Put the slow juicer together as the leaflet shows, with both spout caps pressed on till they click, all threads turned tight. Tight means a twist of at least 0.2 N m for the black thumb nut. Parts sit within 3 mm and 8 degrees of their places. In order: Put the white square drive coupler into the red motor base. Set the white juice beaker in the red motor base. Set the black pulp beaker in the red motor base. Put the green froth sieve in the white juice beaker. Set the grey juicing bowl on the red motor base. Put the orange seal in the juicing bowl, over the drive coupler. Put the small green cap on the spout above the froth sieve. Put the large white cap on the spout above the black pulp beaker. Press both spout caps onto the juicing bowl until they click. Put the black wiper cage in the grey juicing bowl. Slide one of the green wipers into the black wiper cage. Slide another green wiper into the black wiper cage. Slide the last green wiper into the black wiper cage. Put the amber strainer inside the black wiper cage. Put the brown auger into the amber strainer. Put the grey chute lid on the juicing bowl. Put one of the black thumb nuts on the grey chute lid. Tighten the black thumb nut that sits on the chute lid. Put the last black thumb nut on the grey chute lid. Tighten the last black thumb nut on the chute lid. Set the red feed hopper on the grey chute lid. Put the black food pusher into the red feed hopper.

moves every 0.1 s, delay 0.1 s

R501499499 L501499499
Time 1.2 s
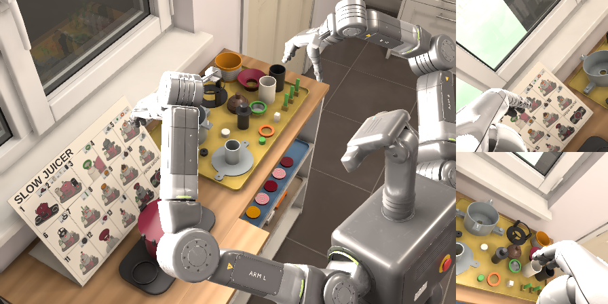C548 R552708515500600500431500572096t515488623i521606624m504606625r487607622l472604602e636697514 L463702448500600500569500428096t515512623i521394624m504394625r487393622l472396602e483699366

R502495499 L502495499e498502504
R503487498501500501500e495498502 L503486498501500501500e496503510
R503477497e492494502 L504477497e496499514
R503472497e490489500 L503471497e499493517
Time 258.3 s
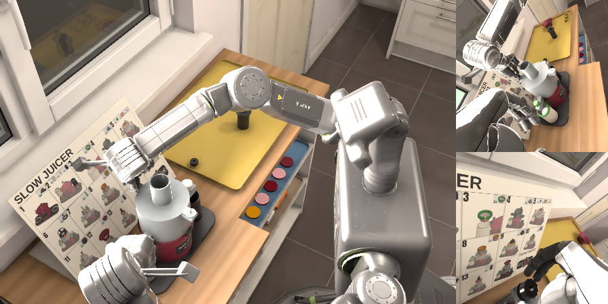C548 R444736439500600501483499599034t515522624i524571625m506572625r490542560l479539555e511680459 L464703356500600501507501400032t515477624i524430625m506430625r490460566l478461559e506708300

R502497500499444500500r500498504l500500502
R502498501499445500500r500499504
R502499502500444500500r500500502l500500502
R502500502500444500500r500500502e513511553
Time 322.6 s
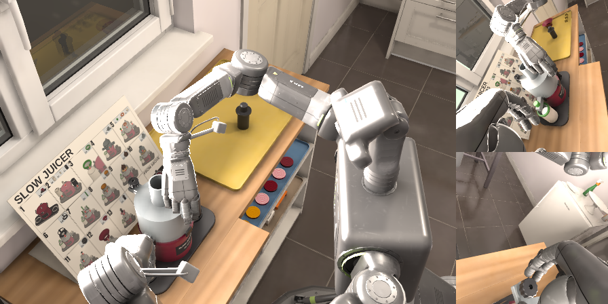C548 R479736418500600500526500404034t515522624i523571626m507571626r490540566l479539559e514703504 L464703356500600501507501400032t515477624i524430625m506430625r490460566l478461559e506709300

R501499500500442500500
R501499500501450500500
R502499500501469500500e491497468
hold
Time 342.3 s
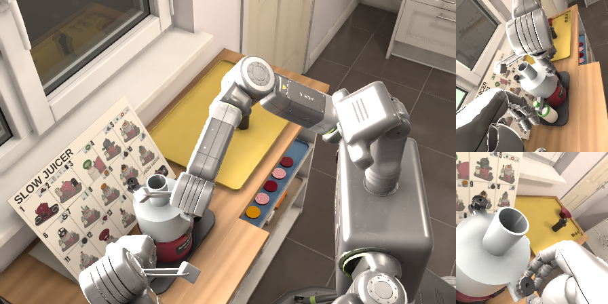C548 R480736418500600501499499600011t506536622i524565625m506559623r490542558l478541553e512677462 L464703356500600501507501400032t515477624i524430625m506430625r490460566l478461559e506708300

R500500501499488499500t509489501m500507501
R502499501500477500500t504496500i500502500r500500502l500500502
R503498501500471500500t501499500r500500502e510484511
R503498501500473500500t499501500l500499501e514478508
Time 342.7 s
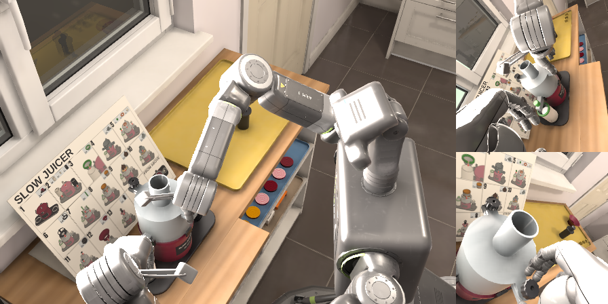C548 R479736418500600500483500599035t516521624i524572625m506571625r490540565l479540559e512676464 L463703356500600501507501400032t515477624i524430625m506430625r490460566l478461559e505708300

R502498501500482500500
hold
hold
hold
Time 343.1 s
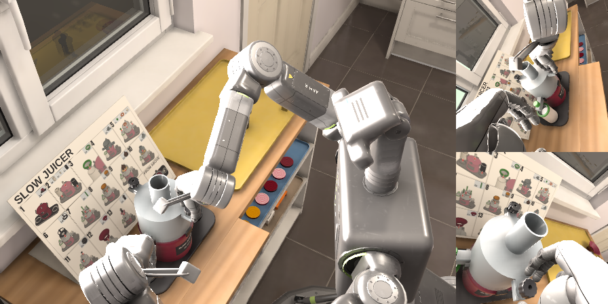C548 R479736418500600500458500591034t515522624i524572625m506572625r490540566l479539560e516670467 L464703356500600501507501400032t515477624i524430625m506430625r490460566l478461559e506708300

Rm500499500
Rt500504500i500496500m500495500
R502499501500501500500
Ri500495500m500495500
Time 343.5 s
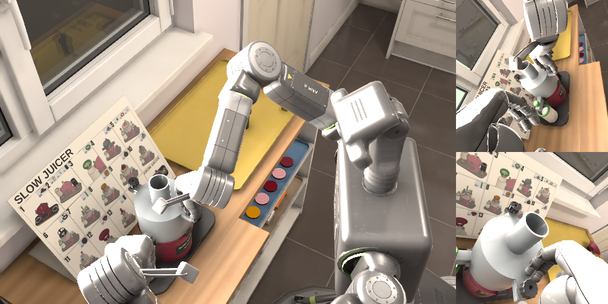C548 R479736418500600500458500591032t515523624i524571625m506570625r490540566l479539560e516671467 L464703356500600501507501400032t515477624i524430625m506430625r490460566l478461559e506708300

Rt500503500i500495500m500495500
Rt500503500i500495500m500495500
Rt500503500i500495500m500495500
Rt500499500i500499500m500499499
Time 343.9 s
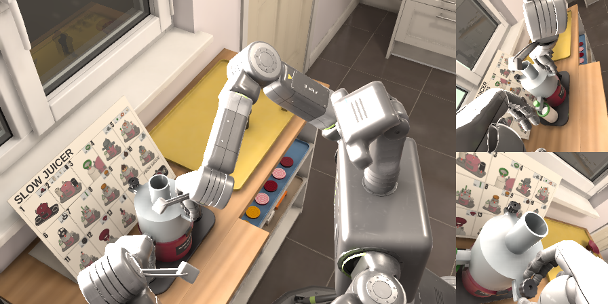C548 R479736418500600500459500591022t515527624i524565626m506564626r490540566l479539560e516671467 L464703356500600501507501400032t515477624i524430625m506430625r490460566l478461559e506708300

Rt501510497i499495498m500495497r500500499l500500499
Rt502521493i498490496m499490495r500500497l501500497
R501499500500502500500t503529490i498486495m499486494e502497496
R501498500500513500500t503527490r500500497l501501497e499502491
R502498501500526500500i498486495m500486494r500500497l501500497e489517490
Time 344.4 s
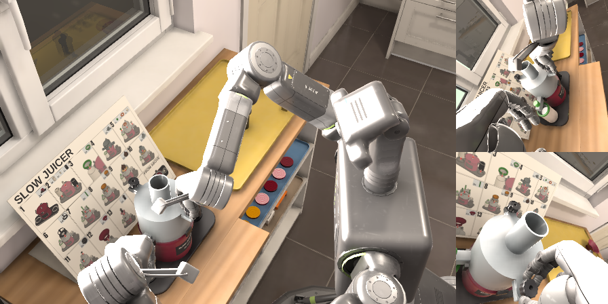C548 R479736418500600500461500592018t515530623i524563625m506563625r490540563l479539557e516670466 L464703356500600501507501400032t515477624i524430625m506430625r490460566l478461559e506708300

R502499501500533500500r500500497l500500498e484525489
R501499501500532500500r500500497l500500498
R502498501500521500500e498504489
R502498501500509500500t511526490i497488496r500501497l500501498
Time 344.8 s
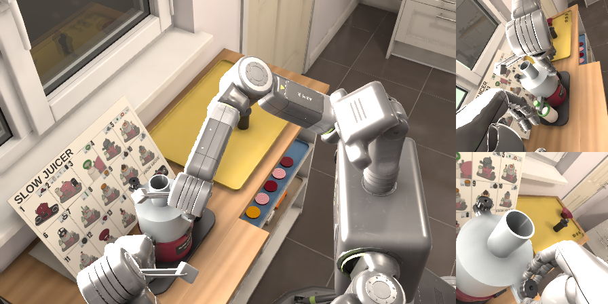C548 R479736418500600500502500600017t509530623i525561624m507563625r491540560l479539554e512677462 L463703356500600501507501400032t515477624i524430625m506430625r490460566l478461559e506708300

hold
Rt513526490m499484493l500501498
Rr499501499
R502499501500488500500t513524491i497489496m499485493l500501499
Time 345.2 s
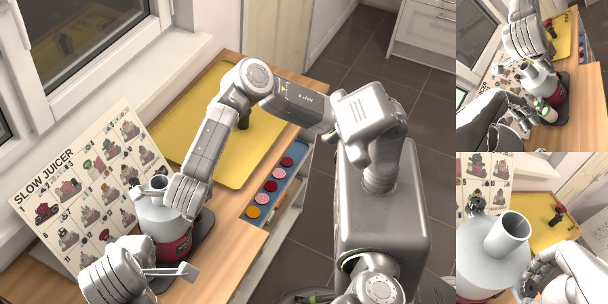C548 R479736418501600500506499600017t511530623i525561625m507563625r491541557l479540552e512677460 L464703356500600501507501400032t515477624i524430625m506430625r490460566l478461559e506708300

R502499501499467500500t512523492i497490497m499486494r499501499
R502498501499463501500t511522493r500501499e508487517
R501498502500477501500t507521493m499488495r500502499l500501500
Rt503521493m499490496
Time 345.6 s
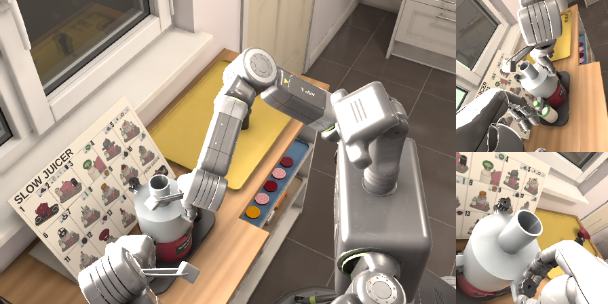C548 R479736418500600500468500595018t520529624i524564625m507561625r490542556l478541551e514674465 L464703356500600501507501400032t515477624i524430625m506430625r490460566l478461559e506708300

R500499500t500521493m499492496
Rt500520493i498489496
R501499501
R502499503e503495499
